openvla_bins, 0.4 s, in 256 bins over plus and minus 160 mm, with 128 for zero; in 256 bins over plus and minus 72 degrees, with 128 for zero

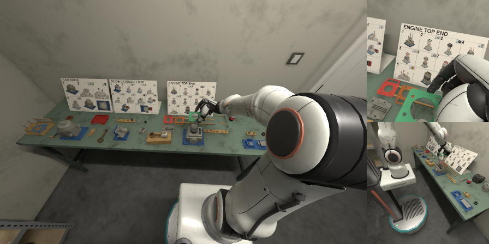R 87 -42 799, -50 54 68, 6 -76 65, 53, tips 21 15 177, 21 116 178, 9 62 97, -14 57 87, -30 57 78. Base. Head 3 49. Camera 1634, 0 -65 -76

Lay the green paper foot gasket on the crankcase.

128 134 136 126 127 129 88 128 128 128 128 128 128 128 128 128 128 128 128 128 128 128 128 128 128 128 128
